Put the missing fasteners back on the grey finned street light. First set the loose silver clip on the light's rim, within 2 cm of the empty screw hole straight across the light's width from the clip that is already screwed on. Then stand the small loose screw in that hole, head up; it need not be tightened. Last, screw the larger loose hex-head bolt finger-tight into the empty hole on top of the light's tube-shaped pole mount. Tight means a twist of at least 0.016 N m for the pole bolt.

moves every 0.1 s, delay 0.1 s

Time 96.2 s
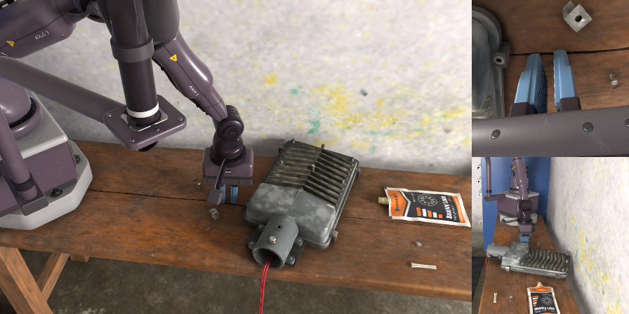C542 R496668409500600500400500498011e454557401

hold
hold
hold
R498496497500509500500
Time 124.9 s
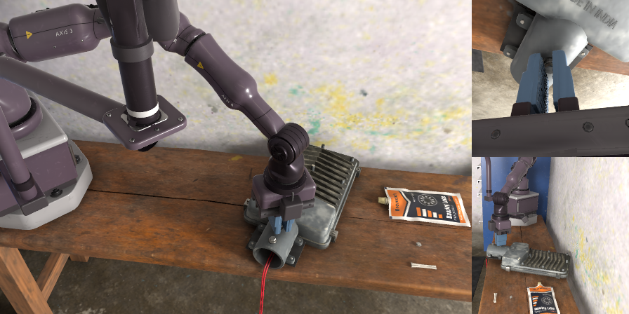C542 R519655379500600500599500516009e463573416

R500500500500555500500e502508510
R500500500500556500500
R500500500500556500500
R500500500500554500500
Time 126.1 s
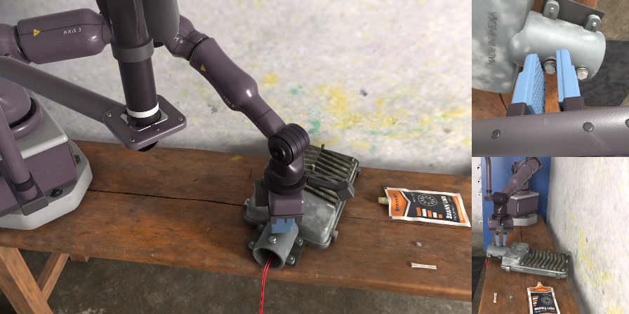C542 R519655379500600500506500400015e464578422

R500500500500453500500e499497498
R500500500500448500500
R500500500500446500500
R500499499500445500500
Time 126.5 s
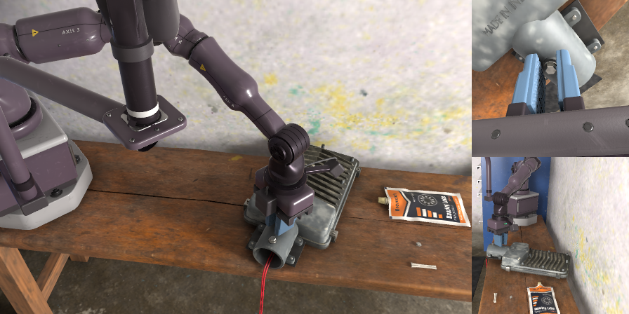C542 R519655379500600500566500425015e464577420

R500500500500446500500
R500500500500446500500
R500500500500445500500
R500500500500445500500
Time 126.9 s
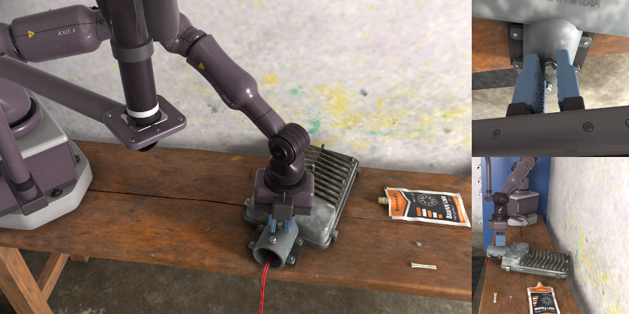C542 R519655379500600500600500498015e463574417

R500499500500446500500
R500500500500446500500e498496494
R500500500500446500500e499497494
R500500500500446500500
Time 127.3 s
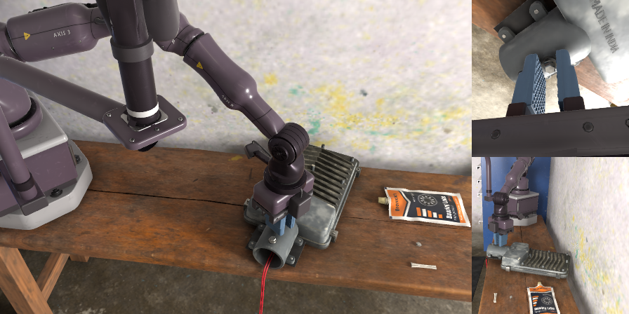C542 R519655379500600500569500572015e462571413

R500500500500445500500
R500500500500445500500
R500500500500446500500
R500500500500446500500
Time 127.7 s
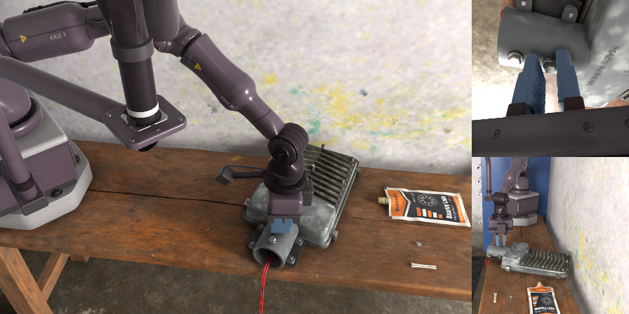C542 R519655379500600500493500600015e461569409

R500500500500446500500
R500500500500446500500
R500500500500446500500
R500500500500446500500
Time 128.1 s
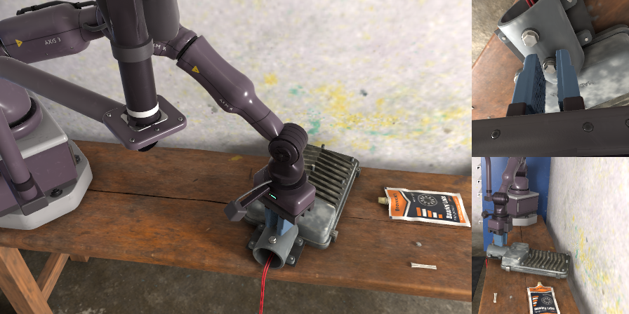C542 R519655379500600500422500562015e459568404

R500499500500445500500
R500499500500446500500e498499493
R500500500500451500500
R500501500500458500492
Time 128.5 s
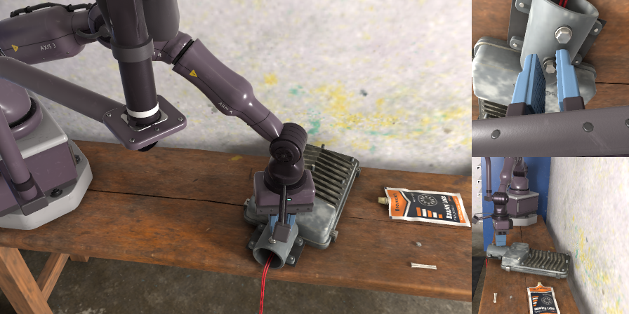C542 R519655379500600500401500484015e458567400

R500500499500474500500
R500500500
hold
hold
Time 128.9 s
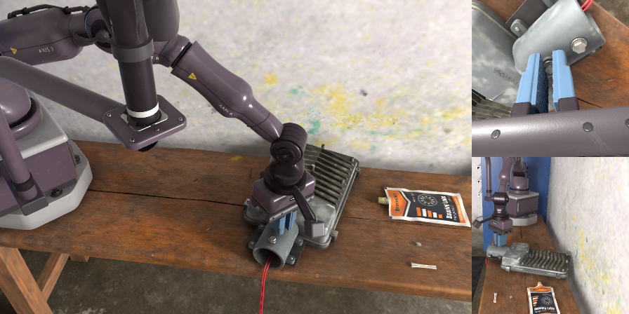C542 R519655379500600500416500446009e458567398

hold
R500500500500519500500
R500500500500538500500
R500500500500548500500
R500500500500552500500
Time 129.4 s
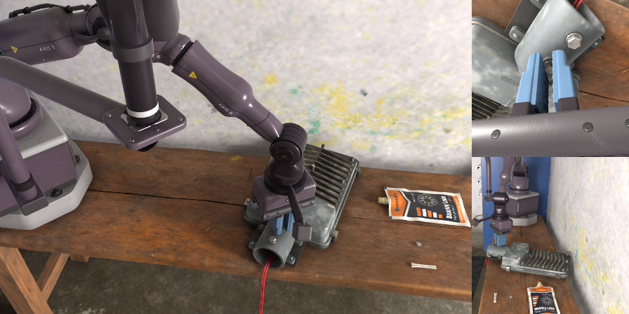C542 R519655379500600500404500472009e458567399

R500500500500554500500
R500500500500554500500
R500500500500554500500
R500500500500554500500
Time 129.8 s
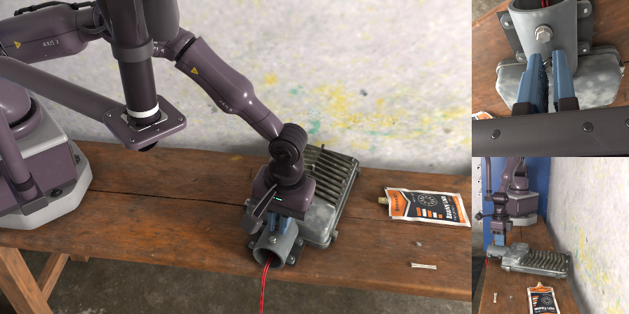C542 R519655379500600500413500550009e459568404

R500500500500554500500
R500500500500555501500
R500500500500555501500
R500500500500554500500e504505513
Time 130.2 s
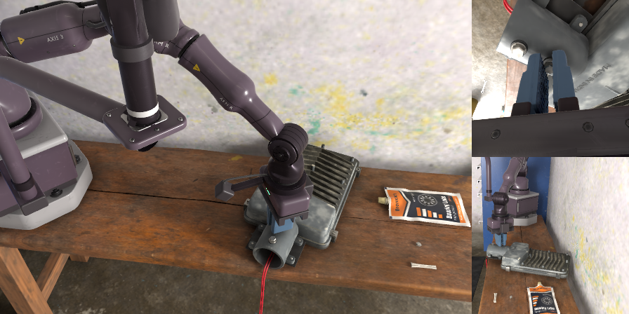C542 R519655379500600500479500598009e461569408

R500500500500554500500
R500500500500554500500
R500500500499554500500
R500500500499554500500
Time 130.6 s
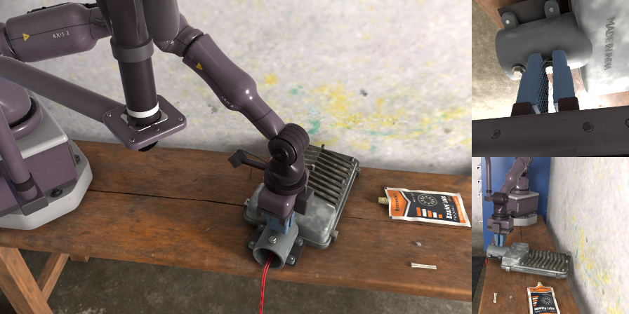C542 R519655379500600500558500582009e462571413

R500500500500555500500
R500500500500555500500
R500500500500554500500
R500500500500554500500
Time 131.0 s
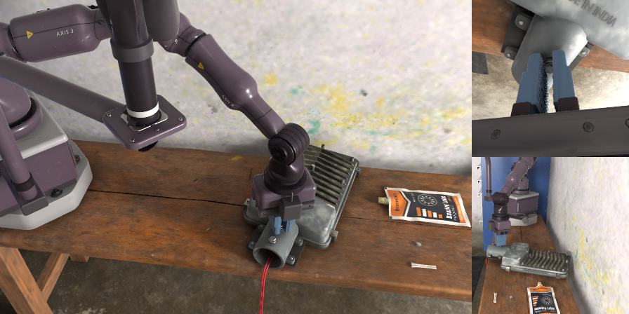C542 R519655379500600500599500512009e463573417

R500500500500554500500
R500500500500554500500
R500500500500555500500e502508509
R500500500500554500500
